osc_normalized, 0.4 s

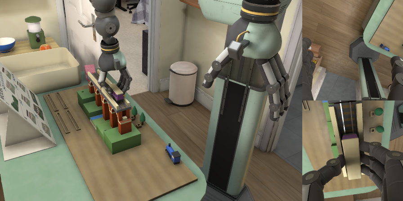R 435 -242 210, -7 3 -100, -93 37 7, 17, tips 0 -18 144, 23 16 146, 0 17 146, -23 18 146. L 562 254 444, 0 0 -100, 0 -100 0, 126, tips 0 76 145, 23 -74 147, 0 -74 147, -23 -74 147. Base. Camera 1055 432 729, -66 -54 -53, -65 76 2

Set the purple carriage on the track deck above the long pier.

[0.003, -0.001, -0.033, -0.013, 0.005, 0.000, 0.96, 0.000, 0.000, 0.000, 0.000, 0.000, 0.000, 0.000, 0.000, 0.000, 0.000, 0.000, 0.000, 0.000, 0.000, 0.000, 0.000, 0.000, 0.000, -1.00, 0.000, 0.000, 0.000, 0.000, 0.000, 0.000, 0.000, 0.000, 0.000, 0.000, 0.000, 0.000, 0.000, 0.000, 0.000]
